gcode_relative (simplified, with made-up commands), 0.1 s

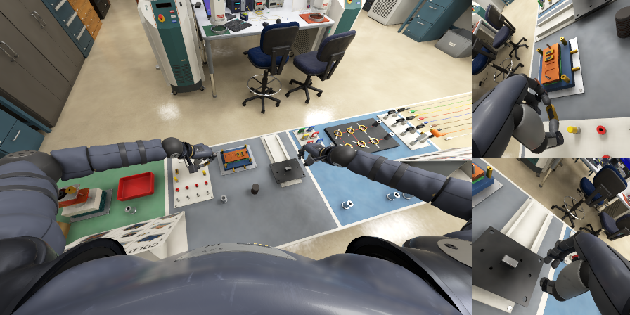R 489 -318 98, 0 0 -100, 98 21 0, 23, tips 15 28 124, 24 66 126, 6 66 125, -10 40 66, -21 39 59. L 477 136 89, -3 4 -100, -61 79 5, 15, tips 17 -26 107, 17 -66 108, 7 -45 62, -10 -42 56, -22 -41 51. Base. Head 0 59. Camera 118 0 735, 52 0 -85, -1 -100 0

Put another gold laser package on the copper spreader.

T1 G91 G1 X0.0 Y0.0 Z0.0 A0.0 B0.0 C0.0 S23.0
T2 G91 G1 X4.3 Y-7.5 Z-0.4 A0.2 B0.1 C4.1 S0.0
